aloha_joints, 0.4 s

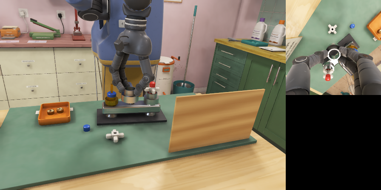R joints 122 27 -120 102 -72 25 -61, 772 -139 161, -2 -2 -100, -75 -66 3, 31, tips 0 -27 176, 15 25 177, -15 27 178. Torso joints 622. Base. Camera 1365 -272 410, -88 26 -41, 25 97 6
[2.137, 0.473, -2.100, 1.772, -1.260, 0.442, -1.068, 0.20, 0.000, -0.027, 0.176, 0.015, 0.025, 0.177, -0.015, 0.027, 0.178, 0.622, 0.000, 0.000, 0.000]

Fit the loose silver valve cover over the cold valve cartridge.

[2.279, 0.548, -2.142, 1.900, -1.263, 0.517, -1.048, 0.10, 0.000, -0.016, 0.173, 0.015, 0.018, 0.176, -0.015, 0.018, 0.176, 0.622, 0.000, 0.000, 0.000]
